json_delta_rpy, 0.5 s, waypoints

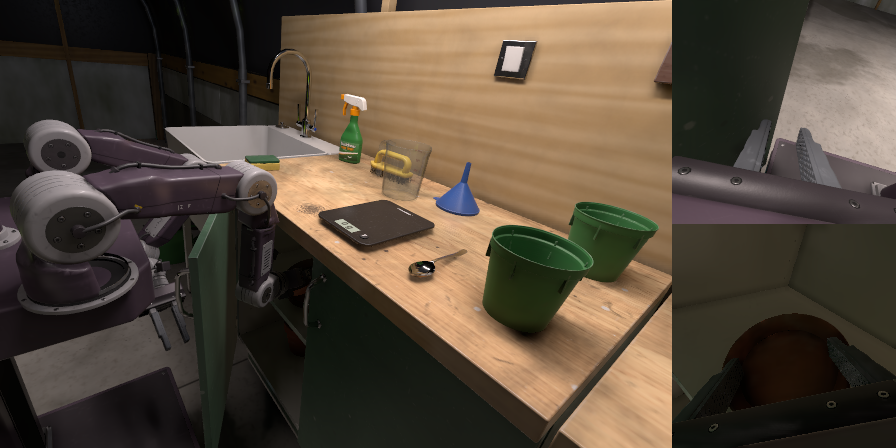R 567 -6 602, 79 49 -38, 62 -63 47, 104. L 209 -17 526, 8 -83 -56, -100 -9 0, 33. Camera 82 -741 1196, 57 70 -42, 80 -59 10

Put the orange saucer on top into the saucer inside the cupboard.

{"right": {"position": {"x": 29.3, "y": 6.3, "z": -21.2}, "rotation": {"roll": 17.1, "pitch": 17.6, "yaw": -8.6}, "grip": 1.00}, "left": {"position": {"x": -0.2, "y": -0.1, "z": 0.1}}}
